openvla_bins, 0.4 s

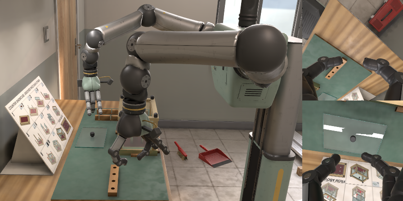R -263 30 1434, -2 94 33, 29 32 -90, 39, tips 0 -32 146, 23 103 129, 0 24 147, -23 103 129. L -51 166 873, -5 94 32, -78 16 -60, 34, tips 0 27 129, 23 -102 129, 0 -25 131, -23 -100 131. Base. Camera 656, 5 -95 -32

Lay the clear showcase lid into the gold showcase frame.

125 177 144 128 124 131 59 128 129 127 128 128 127 128 126 127 128 127 128 128 128 128 128 128 128 69 128 128 128 128 128 128 128 128 128 128 128 128 128 128 128
